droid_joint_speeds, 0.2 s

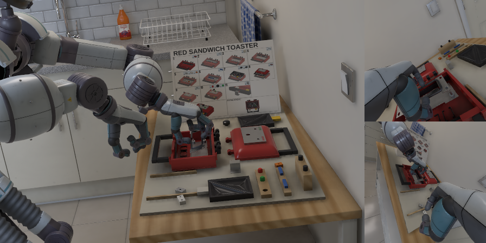R joints 97 93 -72 133 90 -51 -2, 516 -342 181, 0 0 -100, 75 67 0, 3, tips 24 41 134, 27 75 135, 9 54 93. L joints 95 32 -87 121 18 -88 87, 685 -26 70, 24 -1 -97, -97 0 -24, 20, tips 24 -30 134, 26 -85 136, 9 -56 79. Torso joints 435. Base. Camera 740 -1639 754, -6 93 -35, 99 2 -11

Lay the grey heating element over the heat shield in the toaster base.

[0.00, 0.00, 0.00, 0.00, 0.00, 0.00, 0.00, 0.97, 0.000, 0.000, 0.000, 0.000, 0.000, 0.000, 0.000, 0.000, 0.000, -0.09, 0.02, 0.01, -0.05, -0.05, 0.13, 0.04, 0.96, 0.000, 0.000, 0.000, 0.000, 0.000, 0.000, 0.000, 0.000, 0.000, 0.000, 0.000, 0.000, 0.00]
